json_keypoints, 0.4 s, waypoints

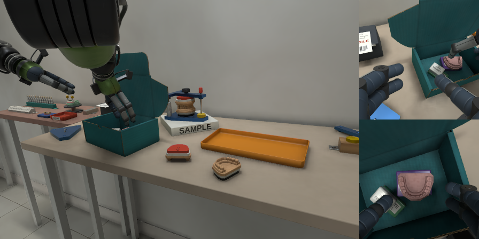R 434 -101 97, 23 -19 -95, -68 -74 -1, 72, tips 0 -45 145, 12 44 146, -12 44 147. L 467 93 186, 48 -65 -59, -80 -60 0, 42, tips 0 30 145, 12 -29 146, -12 -29 146. Base. Camera -229 -404 287, 94 17 -29, 16 -99 -6
{"right": {"points": [406.0, -77.2, 211.0, 464.6, -66.9, 97.2, 402.6, -134.3, 96.0], "thumb": [0.0, -45.0, 145.4], "index": [11.5, 43.7, 146.5], "middle": [-11.5, 43.8, 146.6]}, "left": {"points": [408.5, 171.4, 255.9, 441.8, 74.9, 185.7, 491.4, 112.0, 185.5], "thumb": [0.0, 29.8, 145.2], "index": [11.5, -29.2, 146.5], "middle": [-11.5, -29.2, 146.5]}, "base": [0.0, 0.0, 0.000]}

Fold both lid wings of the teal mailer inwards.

{"right": {"points": [345.7, -112.4, 257.7, 420.1, -86.0, 156.2, 391.6, -173.6, 154.4], "thumb": [0.0, -45.3, 145.4], "index": [11.5, 44.0, 146.5], "middle": [-11.5, 44.4, 146.5]}, "left": {"points": [492.3, 181.6, 251.6, 538.3, 95.2, 175.5, 580.9, 139.9, 175.6], "thumb": [0.0, 30.1, 145.3], "index": [11.5, -28.9, 146.7], "middle": [-11.5, -28.9, 146.7]}}
